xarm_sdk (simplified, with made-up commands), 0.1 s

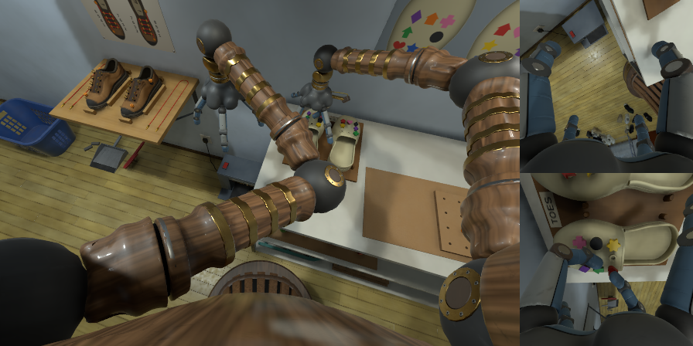R 791 -190 107, 0 0 -100, -48 88 0, 24, tips 0 -22 163, 145 0 158, 0 22 163, -144 0 159. L 634 126 258, 0 0 -100, 0 -100 0, 195, tips 0 110 179, 110 0 179, 0 -110 179, -110 0 179. Base. Camera 104 -1 858, 48 2 -88, 4 -100 0
right.set_servo_cartesian([791.2, -190.1, 107.3, -179.9, -0.1, -151.6])
right.set_gripper_position(105)
right.move_thumb(0.0, -21.9, 162.9)
right.move_index(144.6, 0.0, 158.4)
right.move_middle(-0.3, 21.9, 163.1)
right.move_ring(-144.3, 0.0, 159.2)
left.set_servo_cartesian([633.6, 126.4, 257.8, 179.9, 0.1, -0.1])
left.set_gripper_position(850)
left.move_thumb(0.0, 109.7, 178.9)
left.move_index(109.8, 0.0, 178.8)
left.move_middle(0.0, -109.8, 178.8)
left.move_ring(-109.8, 0.0, 178.8)
base.move(0.0, 0.0, 0.0)

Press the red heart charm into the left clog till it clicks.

right.set_servo_cartesian([791.4, -190.1, 99.1, -179.9, -0.1, -151.6])
right.move_thumb(0.0, -21.8, 162.8)
right.move_index(145.8, 0.0, 157.9)
right.move_middle(-0.3, 22.0, 163.0)
right.move_ring(-146.3, 0.0, 157.2)
left.set_servo_cartesian([633.5, 126.5, 257.8, 179.9, 0.0, -0.1])
